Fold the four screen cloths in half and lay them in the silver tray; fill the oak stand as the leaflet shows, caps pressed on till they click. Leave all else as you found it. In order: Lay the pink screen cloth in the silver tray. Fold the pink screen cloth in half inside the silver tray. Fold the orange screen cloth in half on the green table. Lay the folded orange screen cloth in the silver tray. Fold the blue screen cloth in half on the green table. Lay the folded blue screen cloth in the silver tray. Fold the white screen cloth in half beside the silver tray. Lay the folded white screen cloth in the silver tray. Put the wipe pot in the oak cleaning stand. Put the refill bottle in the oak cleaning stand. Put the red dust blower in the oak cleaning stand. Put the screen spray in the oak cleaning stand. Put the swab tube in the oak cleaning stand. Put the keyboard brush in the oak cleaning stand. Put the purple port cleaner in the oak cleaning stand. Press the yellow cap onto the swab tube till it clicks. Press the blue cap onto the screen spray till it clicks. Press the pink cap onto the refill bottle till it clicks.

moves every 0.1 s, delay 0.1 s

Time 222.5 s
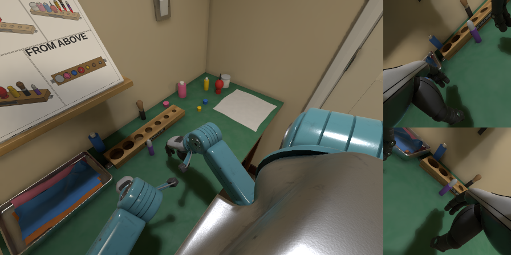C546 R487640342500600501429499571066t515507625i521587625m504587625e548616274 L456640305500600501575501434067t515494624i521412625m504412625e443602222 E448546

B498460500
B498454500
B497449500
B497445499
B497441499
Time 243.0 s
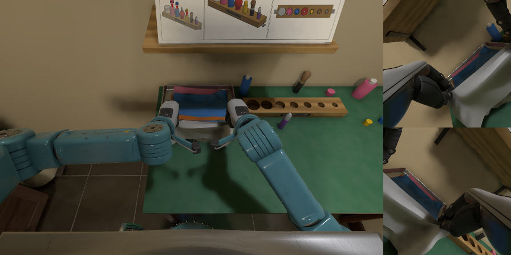C558 R529621332501595531502469595000t514543623i522549625m505552624e572611241 L484621331500595531498531405000t514451620i522444626m504443625e410582284 E500557

R497510518501500500500 L497510518501500500500
R499508519 L499508519
R500506520 L500507520
R501505521e504495519 L500506520
R501505522e509492523 L500505521e505495506
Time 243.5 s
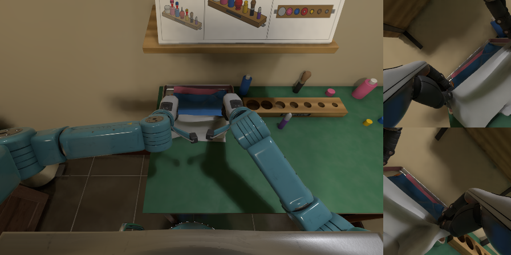C558 R528625342501595532502468595000t514543623i522549625m505552624e570610247 L483626341500595532498532405000t514451620i522444626m504443625e411582284 E500557

R501505522e505492521 L500505521499500500500e506494507
R501504522499500500500 L500504520e506496506
R501503520 L500503519e506497505
R501501519 L500501518
R500500517499500500500 L500500516499500500500
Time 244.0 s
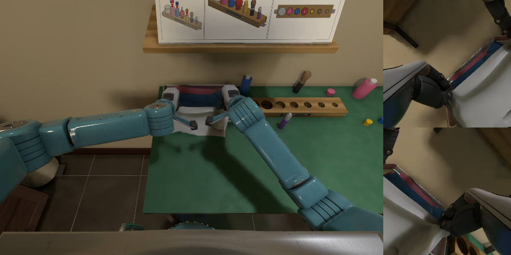C558 R529627353501595531502469595000t514543623i522549625m505552624e571606257 L483629352500595531498531405000t514451620i522444626m504443625e414580287 E500557

R500499517e501492517 L500500515
R500497517e507489520 L500499515499500500500
R501497517499500501500 L501498515
R501497516 L500498514499500500500
R500496515499499500500 L500499512
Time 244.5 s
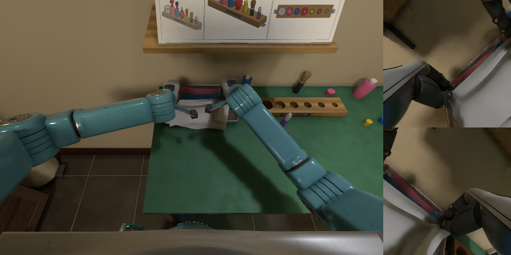C558 R529626363500596529502471596000t514543623i522549625m505552624e571602266 L484628360500596530498530404000t514451620i522444626m504443625e417578290 E500557

R500496513 L500499511499500500500
R500497511499500500500e501491512 L500498510
R500498508e505491511 L500499507
R500499505e505493508 L500499504
R500499502 L500500501499500500500
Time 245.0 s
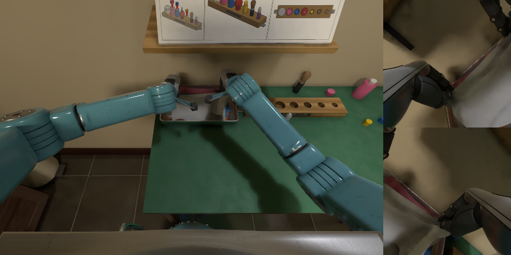C558 R529625368501596528502472596000t514543623i522549625m505552624e571598273 L484628365500596528498528404000t514451620i522444626m504443625e420577291 E500557

hold
hold
hold
hold
hold
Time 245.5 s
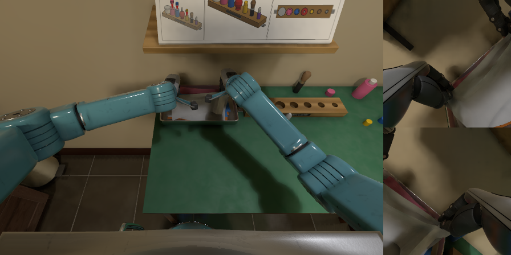C558 R529625369500596528502472596000t514543623i522549625m505552624e572597274 L484628365500596527498527404000t514451620i522444626m504443625e420576292 E500557

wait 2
R500499502 L500500502
R500499503 L500499504
R500498505 L500498505
R500497505 L500498505
R500496505 L500498505499500500500
R500497505 L499498505
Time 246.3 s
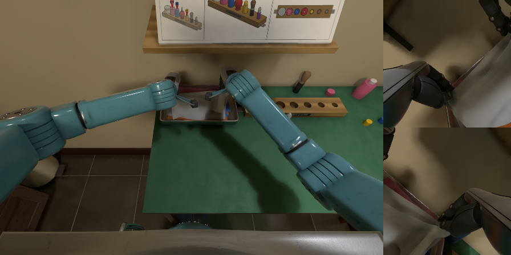C558 R529624371501596528502472596000t514543623i522549625m505552624e571596275 L484627367500596527498527404000t514451620i522444626m504443625e421576292 E500557

R500498505 L500498504
R500498503 L500499503
R500499499
R500501496499500500500 L500500500499500500500
R501502492 L500500499
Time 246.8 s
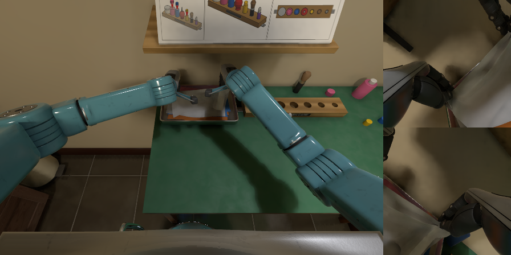C558 R529623372500596528502472596000t514543623i522549625m505552624e570595276 L484627369500596526498526404000t514451620i522444626m504443625e422575293 E500557

R500502489 L500501498
R500503486499500500500
R500504485 L499501498
R500504487499500500500 L500501498
R500505488498500500500 L500502498499500500500
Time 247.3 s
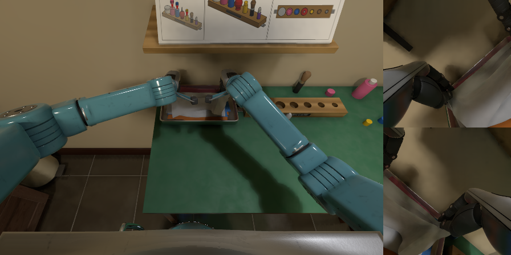C558 R529624366500596527502473596000t514543623i522549625m505552624e572598273 L484627368500597525498525403000t514451620i522444626m504443625e421575293 E500557

R500504491 L500502499
R500504494499500500500 L500502500
R500506498498500500500 L500502500499500500500
R501506502 L499503502
R500506505499500500500 L499504504499500500500
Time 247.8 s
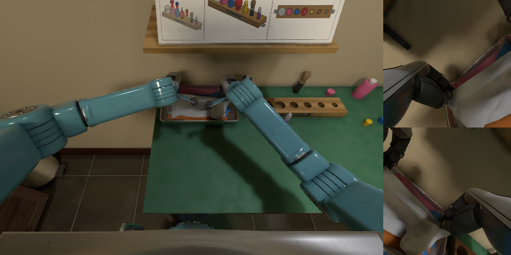C558 R529627362500597524502476597000t514543623i522549625m505552624e573599270 L484628367500597524498524403000t514451620i522444626m504443625e422576293 E500557

R500507506498500500500 L500505504498500500500
R501508507 L500505505498500500500
R501507507499500500500 L499505506498500500500
R500507508499500500500 L500505506e504497504
R500507508498500500500 L500506506499500500500e505497504
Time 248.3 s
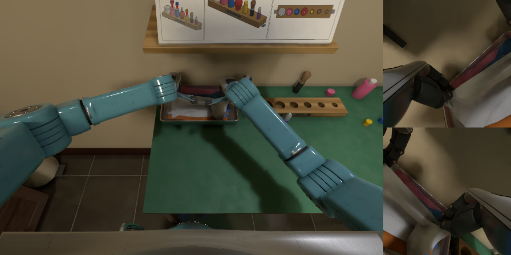C558 R529631365500598521502479598000t514543623i522549625m505552624e571598272 L484631369500598521498521402000t514451620i522444626m504443625e424576293 E500557

R501508509498500500500 L500507506498500500500
R501507510498500500500 L500507507498500500500
R500507511498500500500 L500507507498500500500
R500508511498500500500 L500508507498500500500
R500508511498500500500 L499508507498500500500
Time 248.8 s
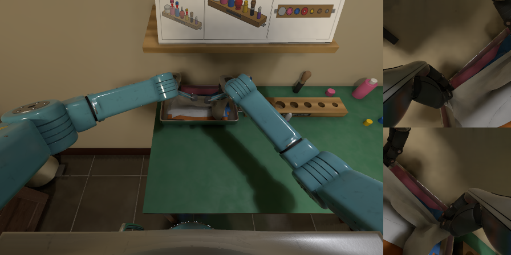C558 R529634370500598517502483598000t514543623i522549625m505552624e568596276 L484634373500598518498518402000t514451620i522444626m504443625e428574295 E500557

R500507509 L500507507
R500505509499500500500 L500506506499500500500
R501505507 L500505505499499500500
R501504506499500500500 L500504504499500500500
L500502503499500500500
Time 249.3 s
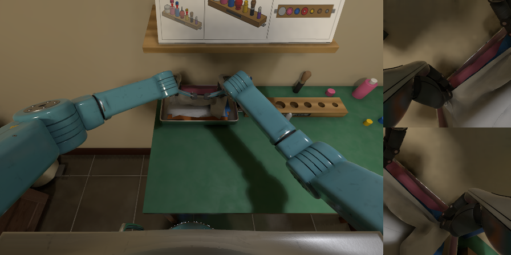C558 R529638375500599515502485599000t514543623i522549625m505552624e565593280 L484638376500599515498515401000t514451620i522444626m504443625e432574295 E500557

R500501502 L500501501
hold
hold
hold
R500497498 L500497498501500500500
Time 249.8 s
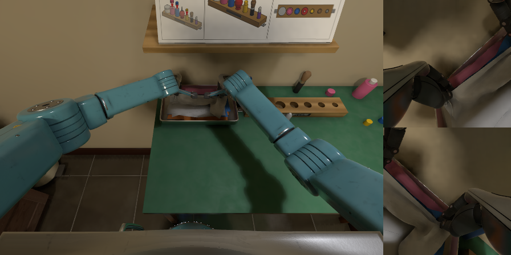C558 R529639376500599514502486599000t514543623i522549625m505552624e564592281 L484639377500599514498514401000t514451620i522444626m504443625e434574295 E500557

R500493495501500500500 L499493496502500500500
R500490494502500500500 L499490494502500500500
R500489493503500500500 L500489493502500500500
R500487492503500500500e510503494 L500487492503500500500
R500486491503500500500 L499486491503500500500
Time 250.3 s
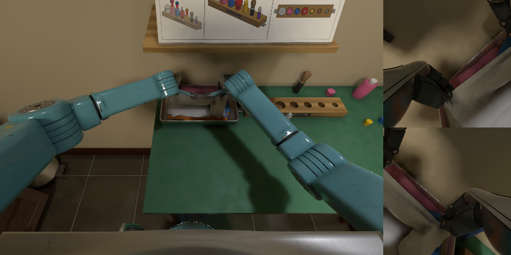C558 R529635374500599517502483599000t514543623i522549625m505552624e566594279 L484635374500599517498517401000t514451620i522444626m504443625e429574295 E500557

R500485491504500500500 L500486491503500500500
R500486490504500500500 L500487491504500500500
R501487490503500499500 L500486490504500500500
R500486490503500499500 L500485489504500500500
R500485489504500500500 L499485488504500500500e488496499
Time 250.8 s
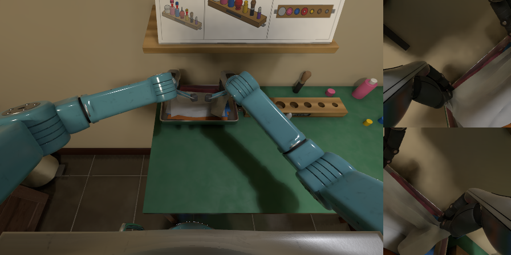C558 R529627369500597524502476597000t514543623i522549625m505552624e571596275 L484627370500597524498524403000t514451620i522444626m504443625e423574294 E500557

R500484488505500500500 L499485487504500500500
R500485487505500500500 L500485487504500500500
R500487486504500500500 L500487487504500500500
R500491485503500500500 L499491486504500500500
R500494485503500500500 L500494485503500500500
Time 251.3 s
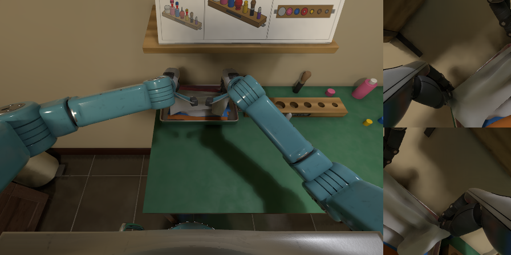C558 R529619362500595532502468595000t514543623i522549625m505552624e574599270 L484619363501595532498532405000t514451620i522444626m504443625e417574292 E500557

R500498485503500500500 L500498484502500500500
R500501484 L500502484502500500500
R500505482501500500500 L499505482
R500506481 L499506481501500500500e495504495
R499508480501500500500 L499507481
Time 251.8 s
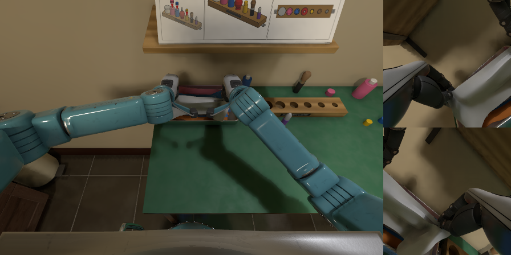C558 R529618354500593536502464593000t514543623i522549625m505552624e577602263 L484619355501593536498536407000t514451620i522444626m504443625e413577289 E500557

R499509480e507505485 L500509481501500500500
R500509480501500499500 L500510480
R500509481 L500509480501500500500
R499510481501500500500 L499510480
R500510480 L499510480501499501500
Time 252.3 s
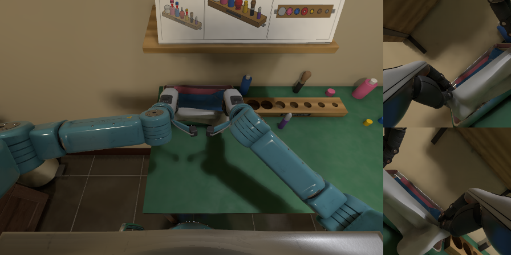C558 R528623343501593537502463593000t514543623i522549625m505552624e580605254 L483623344501593537498537407000t514451620i522444626m504443625e411580285 E500557

R500511480502500500500 L500511480502499500500e499508493
R500512480 L500512480502500500500
R500513480501500500500 L499513480
R500513481501500500500 L499513481501500500500
R500513482 L500513482
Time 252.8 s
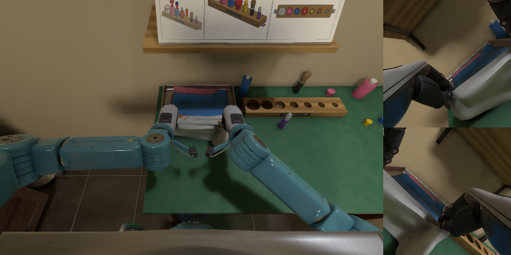C558 R528629333501592540502460592000t514543623i522549625m505552624e582608243 L483629333501592540498540408000t514451620i522444626m504443625e410585281 E500557

R500512483501500500500 L500512483
R500511484e505499487 L500511484
R500511485500500500500 L499511485
R500511486499500500500 L500510486e500504496
R500511486498500500500 L500511487499500500500
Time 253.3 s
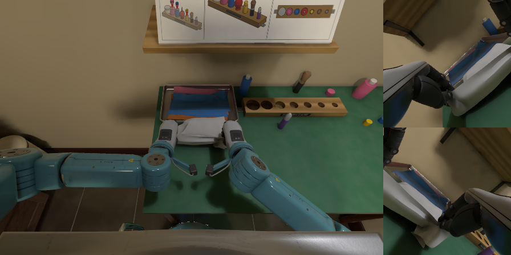C558 R528635324501591541502459591000t514543623i522549625m505552624e584608235 L483635324501591540498540409000t514451620i522444626m504443625e410590276 E500557

R500510487 L500510488498500500500
R500509488499500500500 L499509488
R500508488498500500500 L499508488498500500500
R500507488 L500507488
R500506488499500500500 L500506488
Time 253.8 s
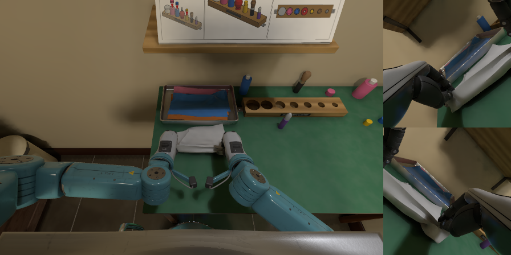C558 R528640317500592538502462592000t514543623i522549625m505552624e585608230 L483640318501592538498538408000t514451620i522444626m504443625e410592273 E500557

R500505488499500500500 L500505487499500500500
R500505487 L499505487
R500505486499500500500 L499505487498500501500
R500504486498500499500 L499504487e500502498
R500503488 L500503487499500500500e500501498
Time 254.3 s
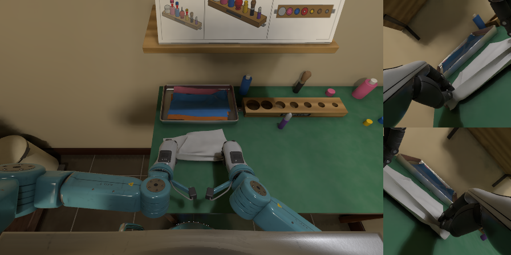C558 R528643310500593536502464593000t514543623i522549625m505552624e586608224 L483643311500593536498536407000t514451620i522444626m504443625e409594270 E500557

R500503490499500500500 L500503489
R500503491 L500503490499500500500
R500502493499500500500 L500502493
R500502495 L500501496
L499501498
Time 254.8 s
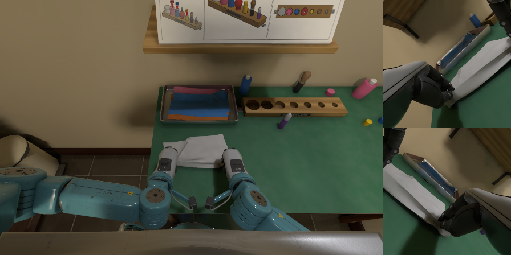C558 R528645304501594534502466594000t514543623i522549625m505552624e586607221 L483645305501594535498535406000t513451620i522444626m504443625e410595269 E500557

hold
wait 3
Rt505528486i496478488m500491495 Lt505479489i497524488m500511494
Rt503515494i498490495m499497498 Lt503492497i498514494m500506497
Rt502499500i499506500m499504500 Lt502508503i499502498m500501499
Rt502492502i499509500m499506501 Lt502513504i499498499m501499500
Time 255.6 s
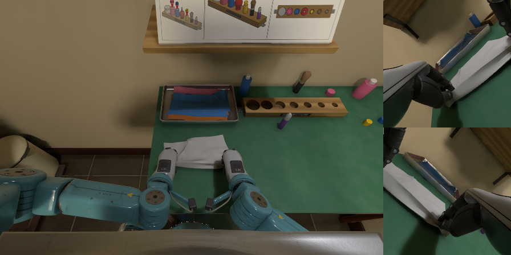C558 R528645304501594534502466594000t513543623i522550626m505553624e586607220 L483645304500594535498535406000t513451620i522444626m503442626e409595268 E500557

Rt502491502m500505501 Lt502516504
Rt501492502i499505500 Lt502512503i499498500
Rt500498500i500501500m500501500 Lt500504501
Lt500499500
Rt500497500i500503500m500503500 Lt500501499i500496500m500496500
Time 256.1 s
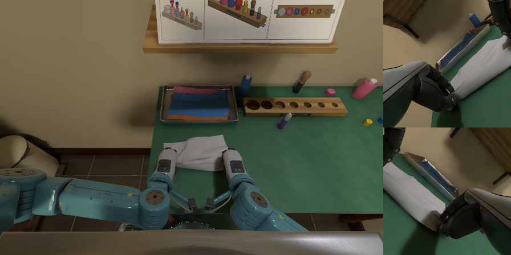C558 R528645304501594534502466594010t515535625i521559625m504559625e586607220 L482645305500594535498535406011t515467625i521441625m504442625e409595268 E500557

hold
Rt500497500m500503500
hold
Rt500496500i500504500m500504500 Lt500505500i500496500m500496500
Rt500496500i500504500m500504500 Lm500496500
hold
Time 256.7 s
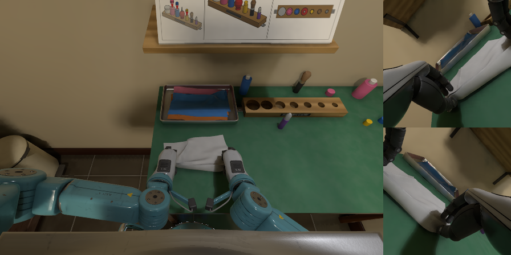C558 R528645304501594534502466594018t515531624i521563625m504563625e586607220 L482645305500594535498535406017t515469624i521437625m504437625e409595268 E500557

hold
hold
hold
R500499499t500499500i500501500m500501500 L500499499499500500500i500499500m500499500
R500498497498500500500 L500498498498500500500
R500497495497500500500t500498500i500501500m500501500e503499503 L500497496497500500500t500501500i500499500m500499500
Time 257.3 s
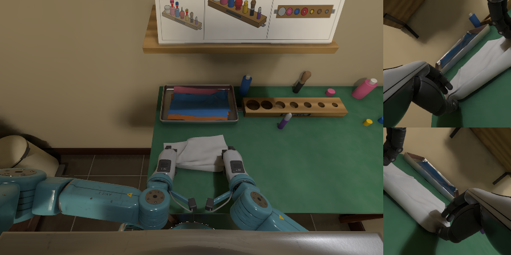C558 R528645303501594534502466594024t515527624i521566625m504567625e586607220 L483645304501594534498534406024t515473624i521434625m504433625e409595268 E500557

R500495494496500500500i500501500 L500495494496500500500m500499500
R500494494495500500500i500501500m500501500 L500494493495500500500t500502500i500499500m500499500
R500493495494500500500i500501500 L500493494494500500500m500499500
R500492498494500500500t500499500i500502500m500502500 L500493498494500500500t500502500i500498500m500498500
R500491501494500500500 L500492502494500500500
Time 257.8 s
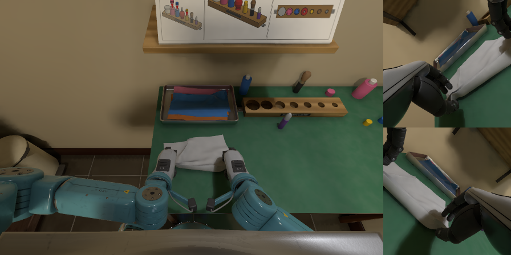C558 R528642300501597525502475597027t515526624i521568626m504568625e587607221 L483642301501597525498525403027t515475624i521432625m504432625e409595269 E500557

R500491504493500500500t500498500 L500491504493500501500
R500489506493500500500m500501500 L500489506493500500500t500501500i500499500
R500489507493500500500t501498500i500501500m500501500 L501488507494500500500t500502500i500499500m500499500
R500488507494500501500 L500489507494500500500i500499500e501492511
R500490506495500500500t500498500i500502500m500502500 L500490506495500500500i500498500m500498500
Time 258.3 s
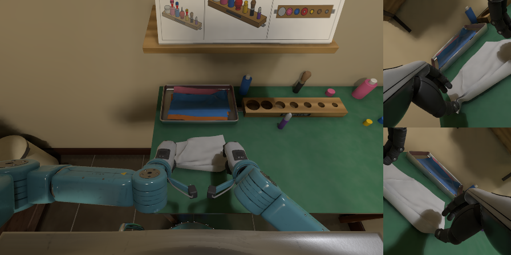C558 R528636302500599513502487599032t515524624i521570626m504570625e585608227 L483636303500599514498514401031t515476624i521430625m504430626e408592272 E500557

R500493505496500500500t500499500m500501500 L500493505496500500500
R500496503 L500496502i500499500
hold
R500499500
hold
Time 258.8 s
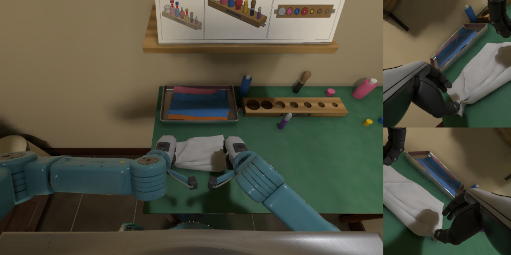C558 R528634304500600509502491600034t515523624i521571626m504571625e583609232 L483634305500600509498509400034t515477624i521429625m504428626e408590275 E500557

hold
R499501506498500500500t500502500i500498500m500499500 L499500504498500500500t500499500i500501500m500501500
R498501512496500500500t500508499i500495499m500497499 L498500508496500500500t501493499i500505499m500503499
R497501517494500500500t500504500i500496500m500496500 L496501512494500500500t500496500i500505500m500505500
R496501519493500500500t501508498i500495499m500497499 L495501514493500500500t501493499i500505499m500503499
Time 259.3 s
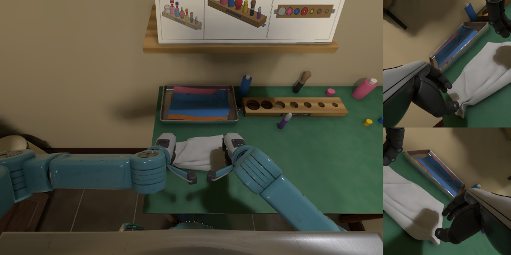C558 R527634307500600505502495600027t515527624i521568625m504569625e581609234 L482634307500600505498505400028t515474624i521432625m504430625e408589275 E500557

R496501521493500500500t500500501i500499500m500499500 L495501515493500500500t500501500i500500501m500501500
R496502521493500500500t500501500i500499500 L495502515493500500500t500501500i500500501m500501500
R497504522493500500500t501511497i499492498m500496499 L495504515493500500500t501490498i500508498m500505499
R497506523493500500500t499500500i500499500m500499500 L496506514493500500500t500501501i500503500m500501500
R497509524494500501500t500502500i500499500 L496509514494500500500t500500501i500503499m500501500
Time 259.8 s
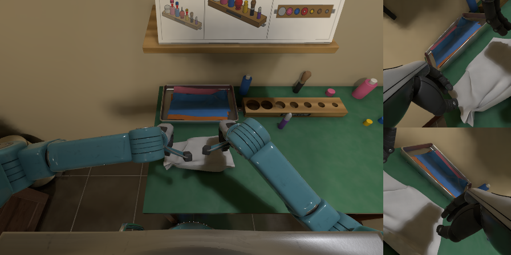C558 R525635318500600492502508600014t516535623i521562624m504565624e574609247 L479635314500600492498492400016t516468623i521438624m504435624e407586278 E500557

R496511523494500501500t501509498i500495499m500497500 L496512514494500500500t500491498i500507498m500504499
R498512519495500500500t500499500i500501500m500500501e494495517 L496512511495500500500t500499500i500501500m500500501
R498512513497500500500t499494501i500503501m500499500e497496512 L497512508497500500500t499503501i500496502m500500501
R499512507t499491502 L499512505i500494502
R500512503 L500512502
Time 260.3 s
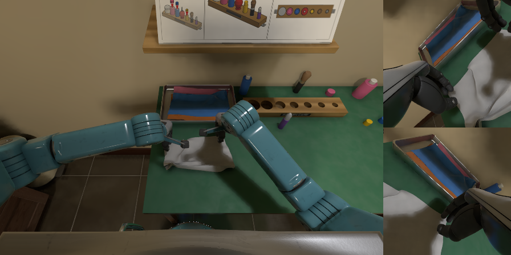C558 R524642327500598482502518598017t515532623i521564625m504565625e570607257 L478642319500599483498483401017t515469624i521438625m504436625e407585279 E500557

R501512502m500500501 L500511501500500500500t500501500e501501500
R500511501 L500510500
R500509501 L500508500
R500506500e505498502 L500506500
hold
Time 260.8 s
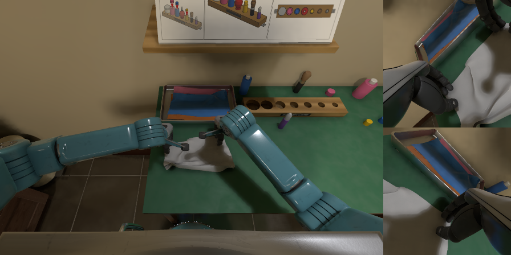C558 R524647328499598483502517598020t515529624i521564625m504564626e569607256 L478647320500599483498483402019t515470624i521436626m504436625e408586279 E500557

hold
R501502500
R502502500 L500502500
R504502499m500501500 Li500498500
R506502499 L499501501
R507502499 L499501501m500499500
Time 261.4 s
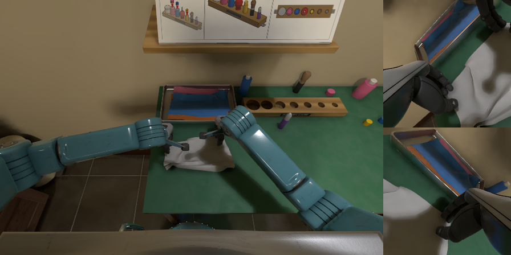C558 R524647328499599483502517599020t515529624i521564625m504564625e571606257 L478647320500599483498483401019t515470624i521437625m504436625e408586279 E500557

R508502499i500502501 L499501502
R508502499 L499501502i500497501
R509502499 L499501502
R509502499i500502501 L499501502
R509502499 L499501503i501496501
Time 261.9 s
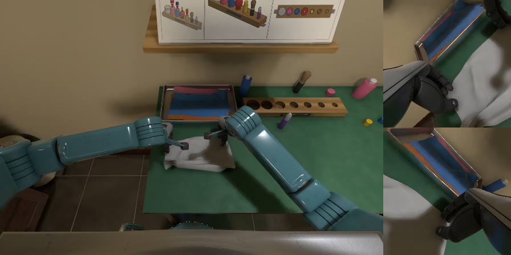C558 R527647328499599483502517599020t515529624i521564625m504564625e574606256 L477647321500599483498483401019t515470624i521437625m504436625e408586279 E500557

R508502500
R507503500 L499501502
R506503499i500503500 Li500496501
R505502499
hold
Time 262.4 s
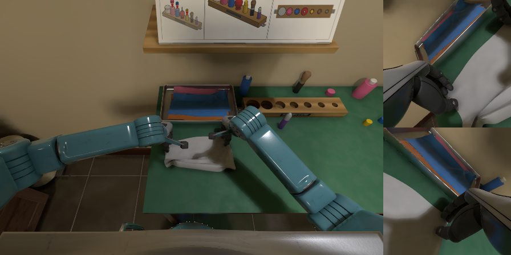C558 R530647328499599483501517599020t515529624i522563626m504565625e576606255 L477647322500599483498483401019t515470624i522437625m504436625e408586279 E500557

Ri499503501 L499500501t500501500i500495501
R502497499500500499500 L499496501501500500500
R502491498502500499500t500499500i499504501m500501500 L500491500502500500500i500495501m500499500
R500486497503500500500i500502500 L501487498503500500500i500499500
R500485495504500500500t500498500i500500499m500502500 L501485496504500500500t500502500i500501499m500498500
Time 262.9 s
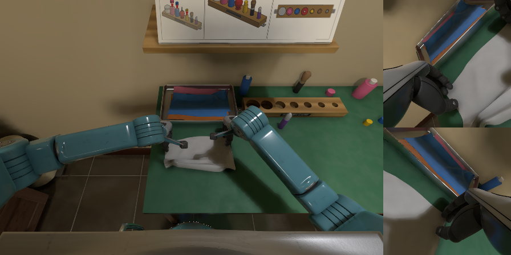C558 R531645327500599484502516599022t515529624i521567626m504565625e577606255 L477645322500599484498484401023t515471624i522432626m504435625e408585279 E500557

R500487492504500500500m500501500 L501487494504500500500i500502499
R500490488504500500500t500498500m500502500 L502490491504499500500i499500500m500498500
R499492484505500500500m500501500 L503492487505500500500
R498493479505500500500t500498500i500502500m500502500 L503493484505500500500t501502500i500499500m500498500
R498493476505500500500 L504494482505500500500m500499500e499502497
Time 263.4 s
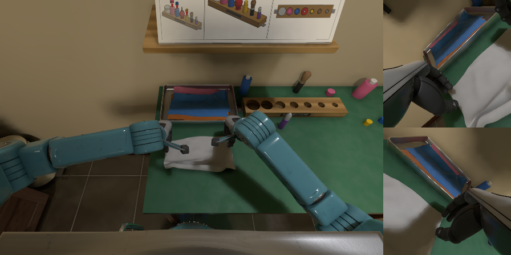C558 R531639322500600492502508600026t515527624i521567625m504567625e579607250 L478639318500600492498492400025t515473624i521432626m504433625e406586278 E500557

R499494475505500500500t500498500m500502500 L504494481505500500500t500502500i500498500m500498500
R499495474504500500500 L504494481505500500500m500499500
R499495474504500500500t500498500i500502500m500502500e509500481 L504495481504500500500t500502500i500498500m500498500
R499496477504500499500 L504496483503500500500
R499497480503500499500t500498500i500502500m500502500 L504497485503500501500t500502500i500498500m500498500
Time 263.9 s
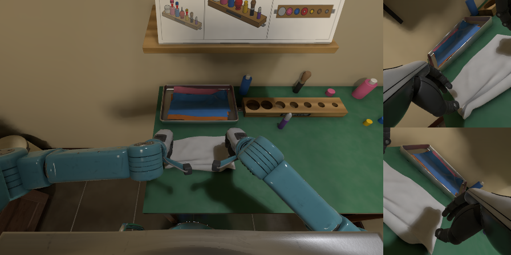C558 R530635309499600502502498600030t515524624i521569625m504570625e584608238 L480636309500600502498502400030t515475624i521430626m504430625e406588275 E500557

R499498485502500500500 L503498489t500502500
R500499490 L502499493501500500500
hold
R500500499 L500500499
hold
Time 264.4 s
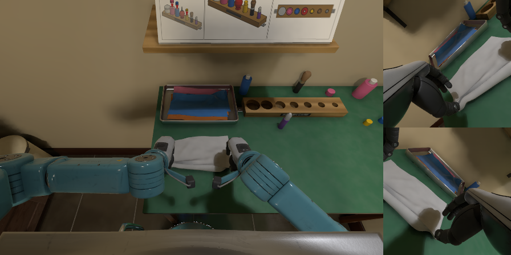C558 R530634303500600505502495600034t514523624i521571625m504572625e585608232 L481634303500600505498505400034t515478624i521429626m504429625e407590274 E500557

hold
R499503500 L499503500501500500500t500499500i500501500
R498506500 L499506499502500500500t500498500i500502500m500502500
R498509500499500500500 L498509498502500500500t501496499i500503499
R498510500 L498510497502500500500t500498500i500502500m500502500
R498511499499500500500 L498511497t500497500i500502500
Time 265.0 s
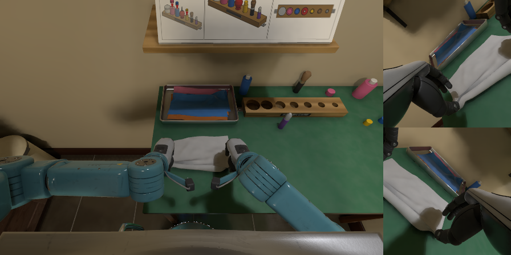C558 R529637302500600505502495600034t514523624i521571625m504572625e585608232 L481636303500600507498507400031t515476624i521431625m504430625e406591273 E500557

R498511499 L499510499501500500500t500493499i500505499m500502499
R499511500 L499510500t500499500i500501500m500501500
R500511500 L500511500t500502500i500499500
R500510500 L500511499t500504501e500500499
R500510500 L501510499
